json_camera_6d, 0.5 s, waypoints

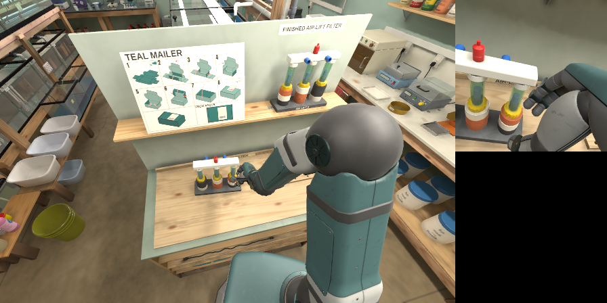R 46 119 789, -40 52 75, 23 -74 63, 40, tips 15 19 124, 21 74 126, 4 75 126. Base. Head 14 49. Camera 1808, 0 -65 -76
{"arm": {"position": [0.046, 0.119, 0.789], "rotation": [-0.889, -0.423, -0.175, 0.226, -0.739, 0.634], "gripper": 0.040, "thumb": [0.015, 0.019, 0.124], "index": [0.021, 0.074, 0.126], "middle": [0.004, 0.075, 0.126]}, "base": [0.000, 0.000, 0.000], "head": [0.236, 0.864]}

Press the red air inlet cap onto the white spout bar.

{"done": true}
